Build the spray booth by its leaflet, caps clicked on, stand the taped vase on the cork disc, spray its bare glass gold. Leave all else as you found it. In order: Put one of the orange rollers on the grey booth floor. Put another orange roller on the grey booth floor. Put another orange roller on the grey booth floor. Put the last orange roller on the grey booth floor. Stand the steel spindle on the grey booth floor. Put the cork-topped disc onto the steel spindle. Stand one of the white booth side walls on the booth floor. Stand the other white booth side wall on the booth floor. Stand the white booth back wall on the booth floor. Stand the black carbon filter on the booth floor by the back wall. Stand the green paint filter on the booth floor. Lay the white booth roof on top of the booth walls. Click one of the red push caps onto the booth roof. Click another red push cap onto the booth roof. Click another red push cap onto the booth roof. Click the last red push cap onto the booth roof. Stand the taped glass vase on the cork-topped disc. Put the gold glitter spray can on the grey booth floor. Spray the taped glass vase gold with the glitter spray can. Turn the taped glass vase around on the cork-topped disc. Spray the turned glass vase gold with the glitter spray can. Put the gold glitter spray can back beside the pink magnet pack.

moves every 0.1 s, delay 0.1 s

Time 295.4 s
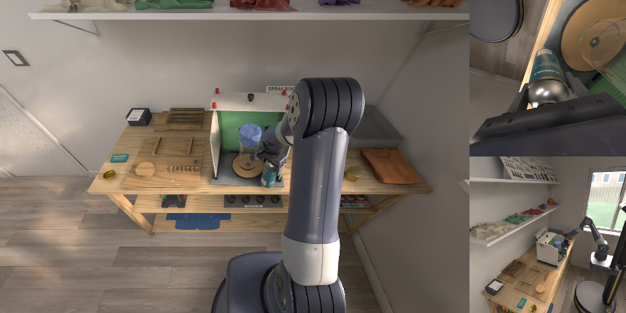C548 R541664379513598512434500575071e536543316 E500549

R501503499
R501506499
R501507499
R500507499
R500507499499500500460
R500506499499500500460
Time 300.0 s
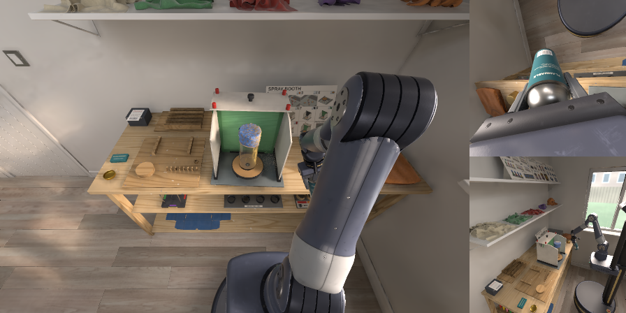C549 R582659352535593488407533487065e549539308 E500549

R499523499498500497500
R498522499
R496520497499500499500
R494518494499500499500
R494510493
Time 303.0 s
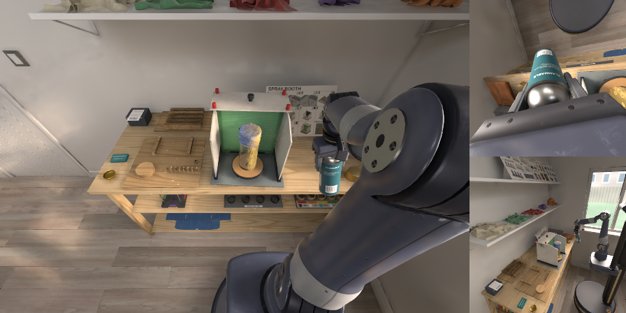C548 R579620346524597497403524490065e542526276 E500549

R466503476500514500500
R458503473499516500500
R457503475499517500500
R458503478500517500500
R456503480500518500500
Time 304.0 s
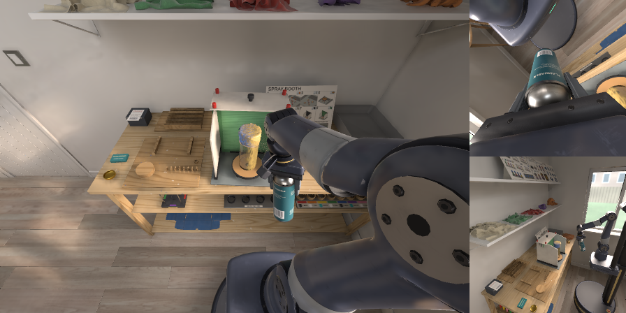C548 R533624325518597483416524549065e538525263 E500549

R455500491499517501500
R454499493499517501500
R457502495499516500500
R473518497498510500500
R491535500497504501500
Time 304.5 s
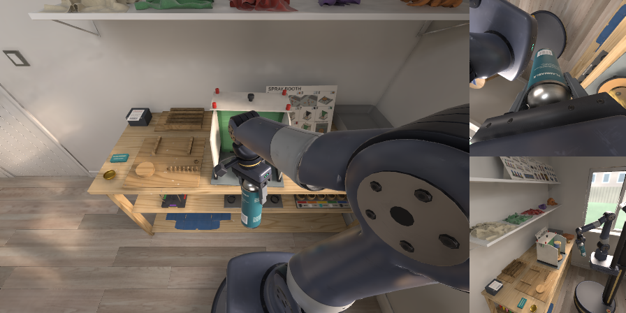C548 R512625321513597478433525570065e536525267 E500549

R499536500497501501500
R501528500497500501500
R501527500497500501500
R501531500497500500500
R501532500497500500500
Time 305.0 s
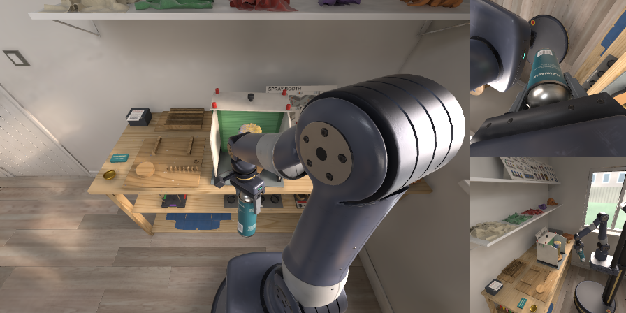C548 R511644321511595472434528569065e529528282 E500549

R501533500497500500500
R501533501497500500500
R501532501497500500500
R501531500497500501500
R501532500497500501500
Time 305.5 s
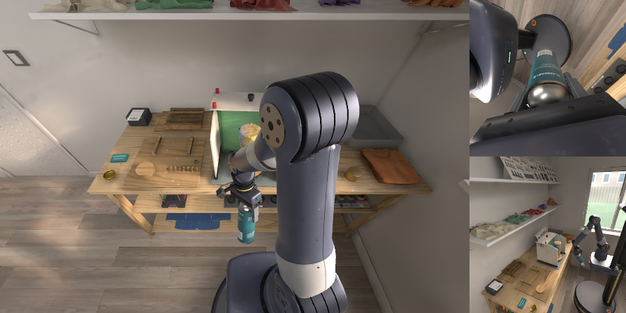C548 R511665322511594467434532568065e521537303 E500549

R503531500498500500500
R505527500498500500500
R507515500
R507501500
R507485498501500500500
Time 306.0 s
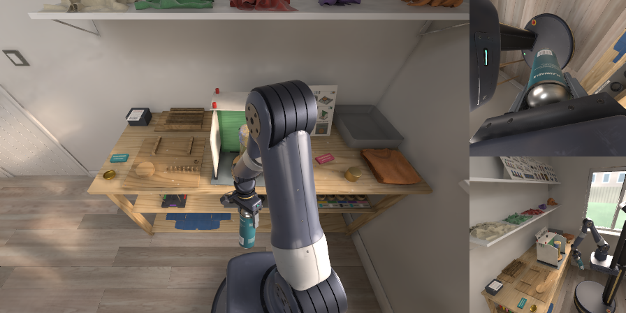C549 R513677322511593464433534567065e518545314 E500549

R506472498
R504466498502500500500
R502466498503500500500
R500466499503499500500
R500465499502499500500
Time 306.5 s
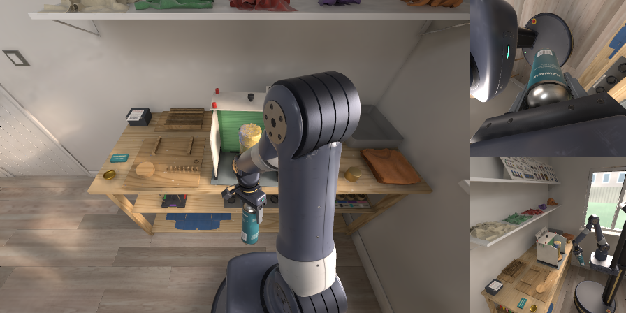C548 R515662322511594468433531568065e523536302 E500549

R501464499502500500500
R501464499503501500500
R500464499503500500500
R500467499502500500500
R500469500502500500500
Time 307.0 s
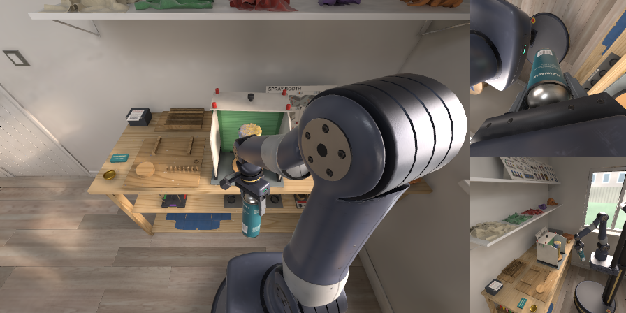C548 R515643321511596473433527569065e530528283 E500549

R501470500502500499500
R501465500503500499500
R497462500503501500500
R481474502502507500500
R463490506500514500500
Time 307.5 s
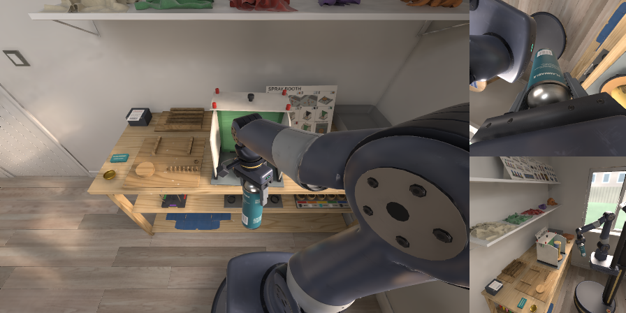C548 R513625321511597478435524572065e535525268 E500549

R455498510500517500500
R455499512500517500500
R455498513500518501500
R457498515500517501500
R457497517500517500500
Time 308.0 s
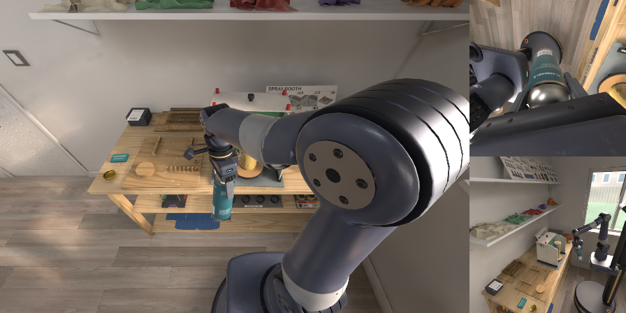C548 R487623328503597476464524590065e526528280 E500549

R457497519500518500500
R458496520501518501500
R459496522501517501500
R459495524500517501500
R459495526500517500500
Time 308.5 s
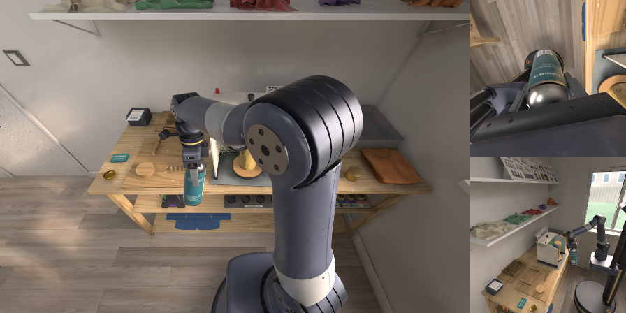C548 R465622338496597476492524597065e517532289 E500549

R459494529501518500500
R463494529501516501500
R479496518500510501500
R494498506
hold
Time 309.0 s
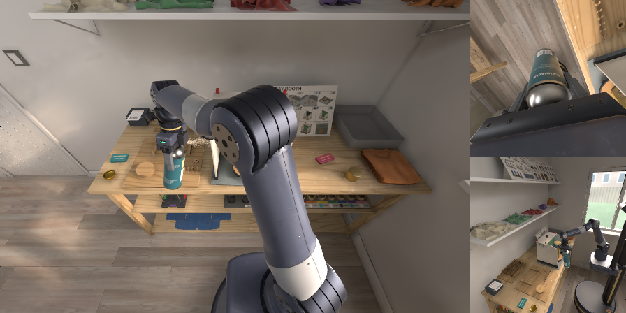C549 R448620350491597478517524596065e506541300 E500549

hold
R502519499499500502500
R502539499499500503500
R502538500499500502500
R502527500499500501500
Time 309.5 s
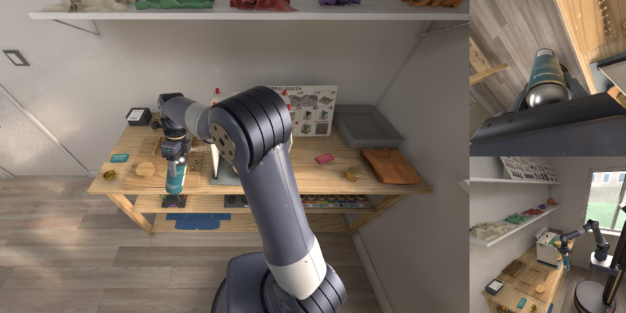C549 R448631350488597477516525596065e505542302 E500549

R502523499499500501500
R502522499499500502500
R502523499499500502500
R502524500499500502500
R502526499499500502500
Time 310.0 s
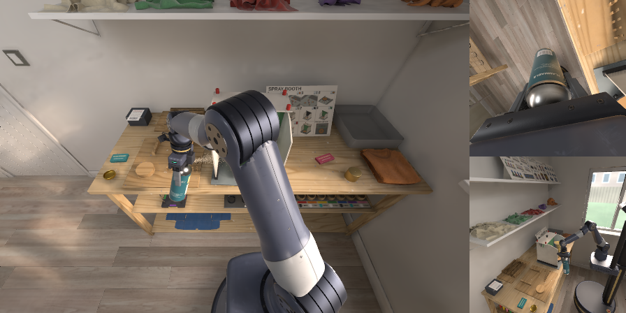C548 R448647351485596475515527595065e502547308 E500549

R501526499499500502500
R502526499
R502526500499500502500
R502526500499500502500
R502525500499500502500
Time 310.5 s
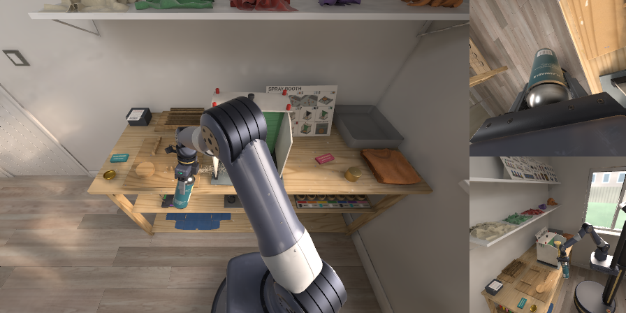C548 R449661351483595473515529594065e499552313 E500549

R501525499499500502500
R501524500
R500522503499500501500
R498518505
R496509506
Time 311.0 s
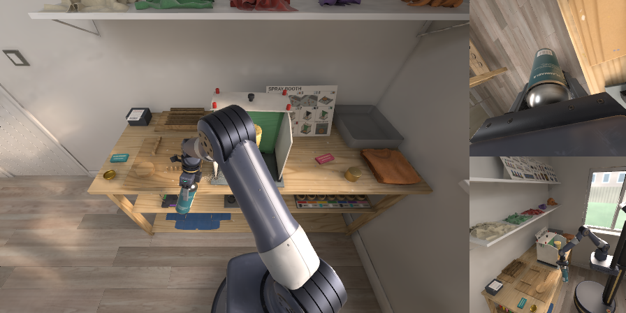C549 R448676352481594471514531594065e496560320 E500549

R496500506
R496489506
R496480506
R497473504501500500500
R499472501501500499500
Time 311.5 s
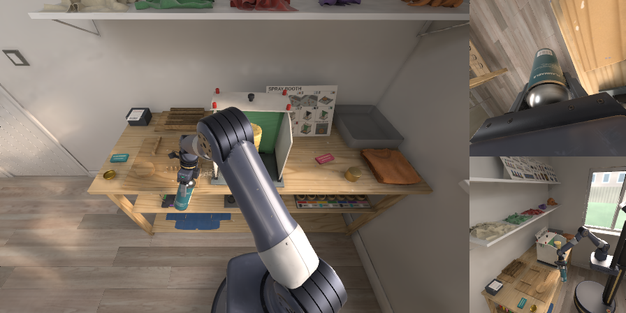C549 R446671356481594472514531594065e495561320 E500549

R500471499501500499500
R500471499501500499500
R500469499501500499500
R500470499501500499500
R500470499501500499500
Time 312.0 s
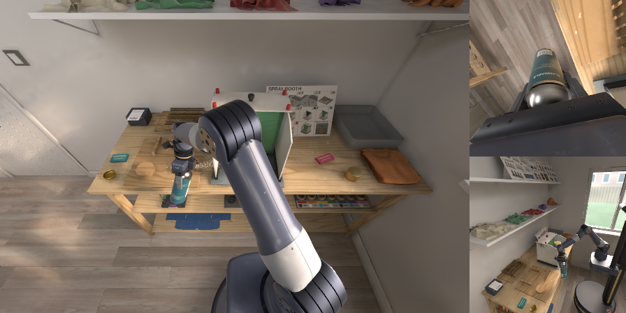C549 R445657356484595474515529595065e497555315 E500549

R501470499501500499500
R501470499501500499500
R500470499501500499500
R500472499501500499500
R501474499500500499500
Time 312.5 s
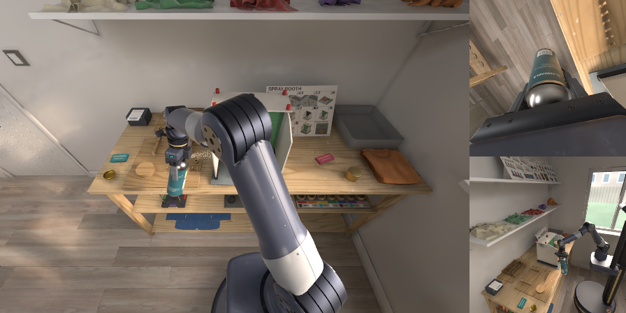C548 R445641355486596476516526595065e500549310 E500549

R501474499500500499500
R500472499501500499500
R500462500502500498500
R502457499502500498500
R511471496501496499500
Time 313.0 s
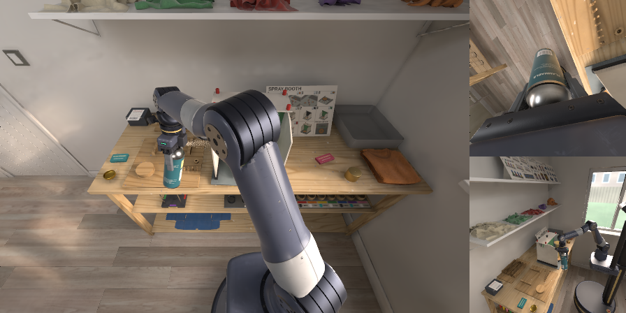C549 R445624355490597478516524596065e502545306 E500549

R523493492500492500500
R536502490499489500500
R546503487500486500500
R551503485500483501500
R551503484499482500500
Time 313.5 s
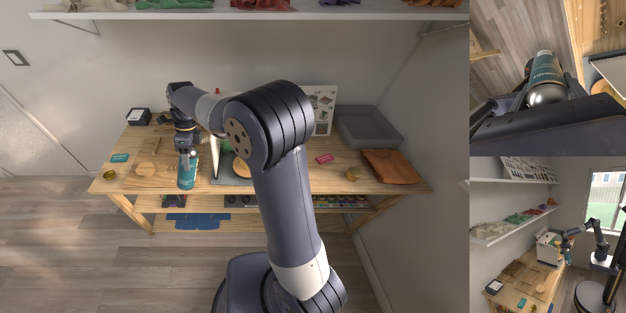C548 R462622351495597477497523597065e510538300 E500549

R552504485499482500500
R552504485500483500500
R553503485500483500500
R552504486500483500500
R552507491501483500500
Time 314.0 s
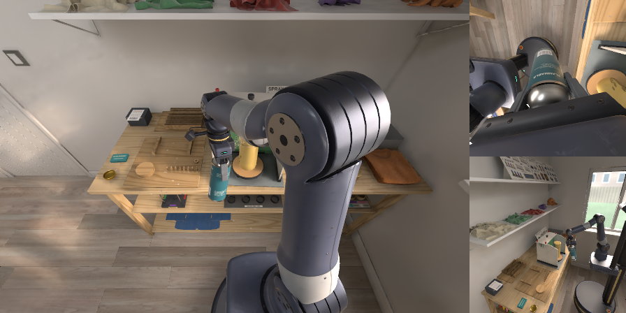C548 R493625342503597477462523590065e525530288 E500549

R553510496501483499500
R551513505503485499500
R548517514505487499500
R543520523506490499500
R537523530507493499500
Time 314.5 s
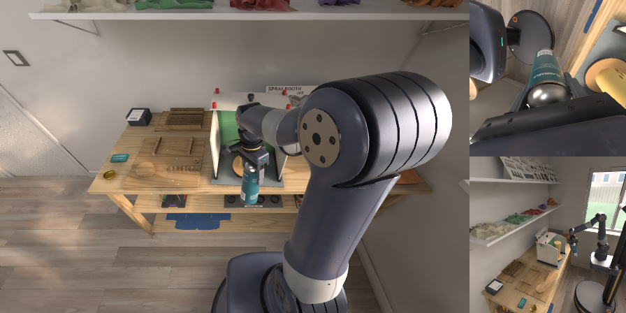C548 R517633346509598484441518579065e530529286 E500549

R531524536508495499500
R527525539509497499500
R526525541510498499500
R525525541510498499500
R523526539509498499500
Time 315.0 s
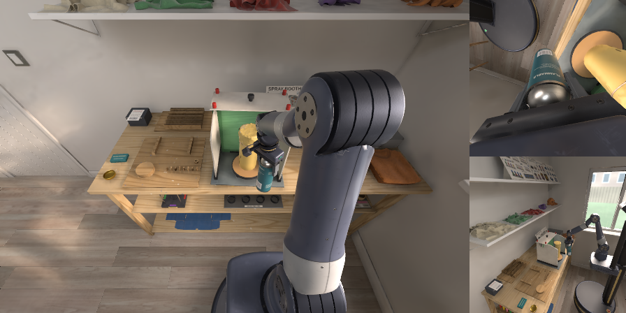C548 R534647366512599501436507576065e533534300 E500549

R520524535508498499500
R512515521
R504503507502500500500
hold
hold
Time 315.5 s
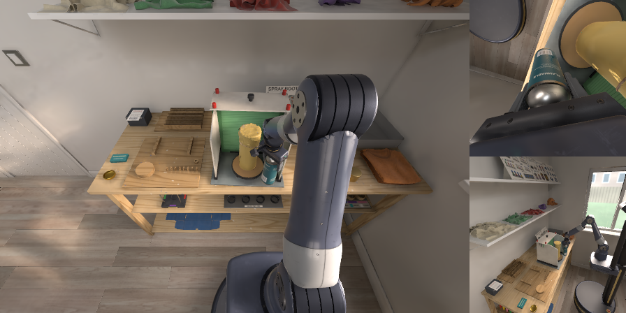C549 R541656378513599510434501575065e536540311 E500549

hold
hold
R500499500
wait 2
R500498499
hold
R500498499
R501505500
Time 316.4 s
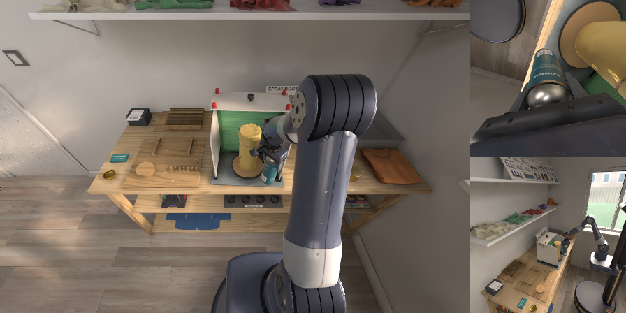C549 R540656378513599511434500575065e536540311 E500549

R502518502501500500500
R503523503
R502518501
R500510499501499500517
R500503498
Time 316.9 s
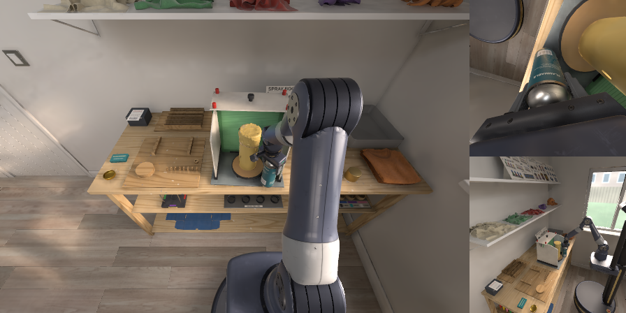C549 R541666379513598512434499575067e536544317 E500549

R500500498500500500500
hold
hold
hold
R501498499
R501491499
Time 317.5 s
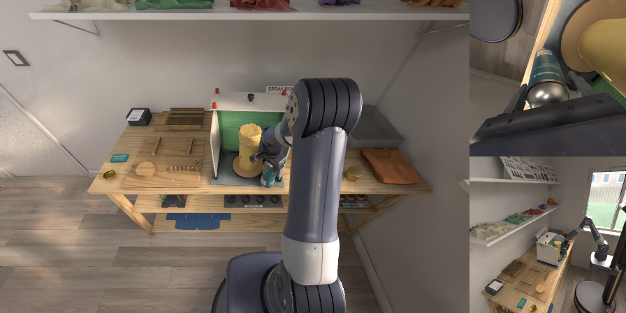C548 R541665379513598512434499575082e536544317 E500549

R501482500
R501473499
R501470499
R501473499
R500478500
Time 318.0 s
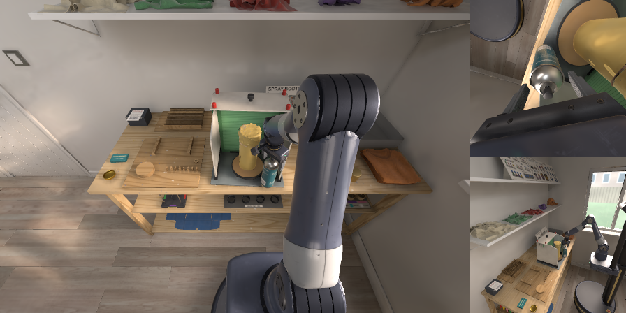C548 R541653379513598512434499575082e536539311 E500549

R500484499
R500490499
R501495499
hold
hold
